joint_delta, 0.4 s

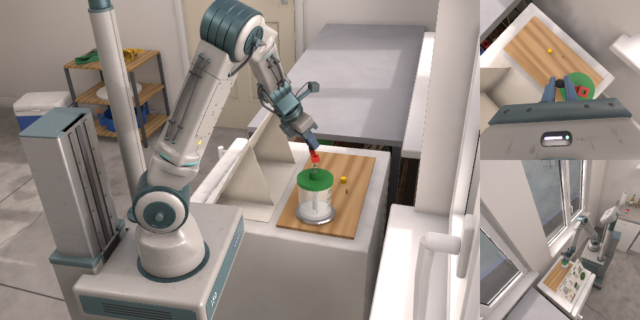R joints -16 25 56 124 106 -32 85, 322 426 219, 37 34 -86, 67 -75 0, 16. Torso joints 550. Base. Camera 477 -793 885, -25 83 -50, 97 24 -8

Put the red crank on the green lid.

R472520471506447504552484 B500500500
